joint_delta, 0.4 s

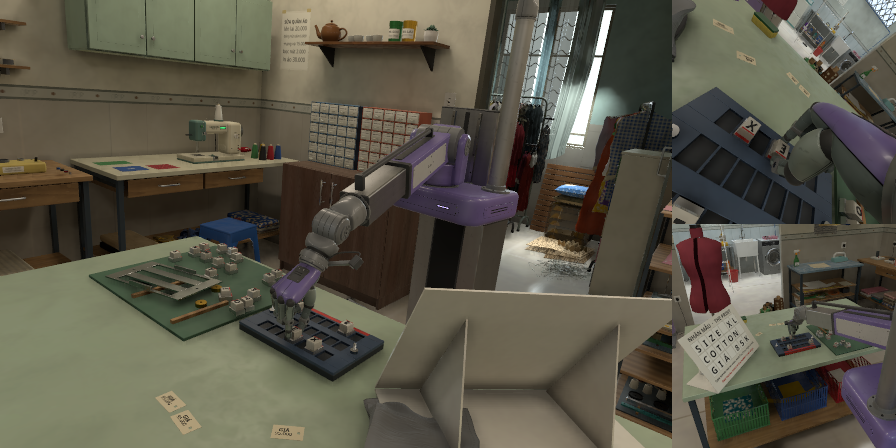R joints -15 77 190 -8 -41 13, 792 201 41, 0 0 -100, 99 12 0, 3, tips 15 31 122, 16 65 123, 7 33 76, -8 29 69, -17 31 61. Torso joints 668. Base. Camera 1357 857 518, -68 -68 -27, -72 69 8

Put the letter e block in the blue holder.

R500499500500500500502t500499500i500502500m500500500r500499500l500500501 B500500500
